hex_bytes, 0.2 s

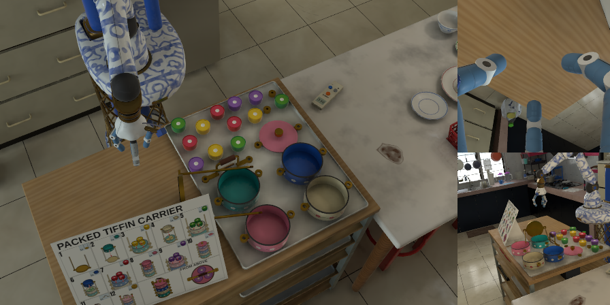R -280 1183 782, -6 99 -11, -73 -12 -67, 63, tips 0 -39 146, 34 20 147, -34 20 147. Base. Camera 1419, -1 84 55, 100 1 0

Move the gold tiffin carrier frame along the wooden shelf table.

9B96B38AC72480BB0B8F6800800800800800800800800800800800800
